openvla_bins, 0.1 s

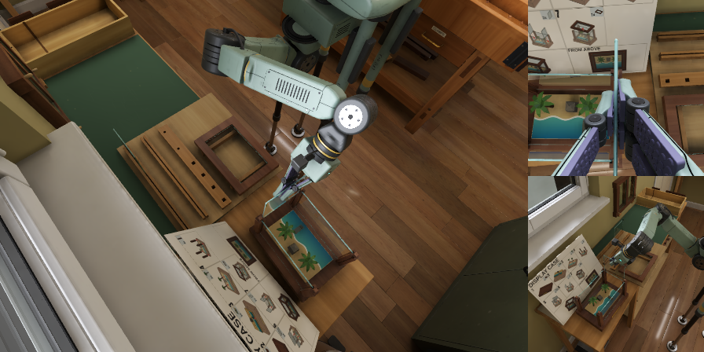R 49 39 676, -50 63 59, -60 -74 28, 2. Base. Camera 894, 7 -40 -91

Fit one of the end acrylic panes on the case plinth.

128 130 132 128 128 128 0 128 128 128
